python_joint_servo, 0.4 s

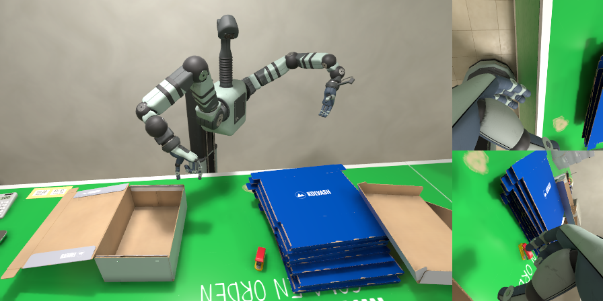R joints 169 26 -109 106 -80 -35 -82, 179 -565 215, 11 -27 -96, 89 45 -2, 40, tips 13 3 104, 13 75 105, 5 36 62, -8 34 55. L joints 125 33 65 72 63 -64 46, 528 105 268, -16 -97 -20, -4 -20 98, 68, tips 13 1 104, 17 -79 106, 4 -80 105, -11 -80 102. Torso joints 765. Base. Camera 610 -1160 766, -37 77 -53, 90 43 -1
right.servo_j([2.948, 0.459, -1.898, 1.848, -1.395, -0.619, -1.430])
right.gripper.move(0.040)
right.move_thumb(0.013, 0.003, 0.104)
right.move_index(0.013, 0.075, 0.105)
right.move_middle(0.005, 0.036, 0.062)
right.move_ring(-0.008, 0.034, 0.055)
left.servo_j([2.187, 0.581, 1.134, 1.250, 1.098, -1.113, 0.806])
left.gripper.move(0.068)
left.move_thumb(0.013, 0.001, 0.104)
left.move_index(0.017, -0.079, 0.106)
left.move_middle(0.004, -0.080, 0.105)
left.move_ring(-0.011, -0.080, 0.102)
torso.move(0.765)
base.move(0.000, 0.000, 0.000)

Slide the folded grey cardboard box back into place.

finish()
